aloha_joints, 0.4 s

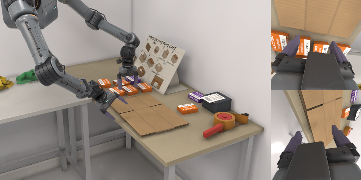R joints 35 36 -98 93 14 -34 -30, 429 -53 72, 59 39 -71, 60 38 71, 94. L joints 34 34 -54 78 -74 -41 56, 441 240 81, 0 0 -100, -84 -55 0, 94. Torso joints 667. Base. Camera 697 -1785 972, -9 91 -41, 99 11 1
[0.588, 0.599, -0.943, 1.356, -1.299, -0.724, 0.970, 1.00, 0.611, 0.622, -1.708, 1.623, 0.238, -0.599, -0.522, 1.00, 0.667, 0.000, 0.000, 0.000]

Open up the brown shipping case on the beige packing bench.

[0.578, 0.585, -0.960, 1.308, -1.237, -0.720, 0.914, 1.00, 0.610, 0.618, -1.708, 1.613, 0.238, -0.594, -0.522, 0.57, 0.667, 0.000, 0.000, 0.000]
